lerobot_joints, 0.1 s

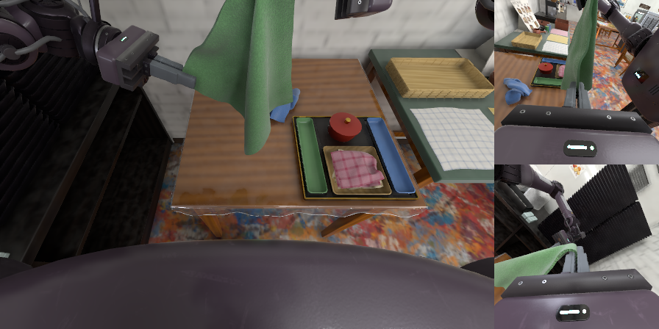R joints 131 67 -114 116 8 46 -126, 426 -39 1172, -4 100 -8, 51 9 86, 3. L joints 129 71 -124 115 -16 60 -91, 427 102 1025, -15 -93 -33, -99 11 13, 3. Torso joints 556. Base. Head 0 60. Camera 121 0 1250, 50 0 -87, 0 -100 0
{"right_j1.pos": 130.9, "right_j2.pos": 67.2, "right_j3.pos": -114.2, "right_j4.pos": 116.2, "right_j5.pos": 7.7, "right_j6.pos": 46.4, "right_j7.pos": -125.8, "right_grip.pos": 3, "left_j1.pos": 129.2, "left_j2.pos": 71.4, "left_j3.pos": -123.8, "left_j4.pos": 114.5, "left_j5.pos": -15.8, "left_j6.pos": 59.8, "left_j7.pos": -91.0, "left_grip.pos": 3, "t1.pos": 556.0, "forward.pos": 0.0, "left.pos": 0.0, "turn_left.pos": 0.0, "pan.pos": 0.0, "tilt.pos": 59.9}

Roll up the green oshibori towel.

{"right_j1.pos": 129.8, "right_j2.pos": 68.2, "right_j3.pos": -115.6, "right_j4.pos": 119.5, "right_j5.pos": 5.7, "right_j6.pos": 44.9, "right_j7.pos": -126.6, "right_grip.pos": 4, "left_j1.pos": 135.4, "left_j2.pos": 73.5, "left_j3.pos": -125.5, "left_j4.pos": 115.6, "left_j5.pos": -29.5, "left_j6.pos": 61.5, "left_j7.pos": -97.5, "left_grip.pos": 4, "t1.pos": 556.5, "forward.pos": 0.0, "left.pos": -0.1, "turn_left.pos": 0.0, "pan.pos": 0.0, "tilt.pos": 59.9}
